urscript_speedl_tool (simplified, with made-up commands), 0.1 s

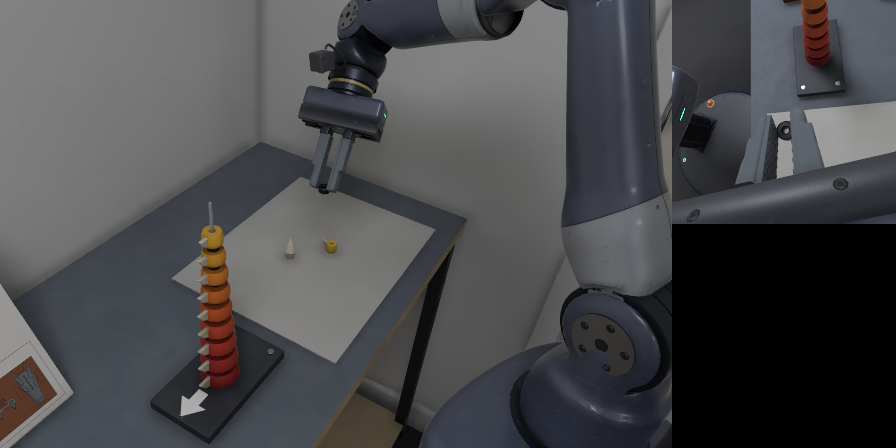R 19 416 651, -21 76 -62, -94 2 34, 14. Base. Camera 661, 5 60 80, 100 -8 0

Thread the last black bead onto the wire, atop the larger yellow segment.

speedl(in_tool([0.232, 0.037, 0.053, -0.70, -0.04, 0.78]), a=5)
rq_move(254)
set_base([0.000, 0.000, 0.00])
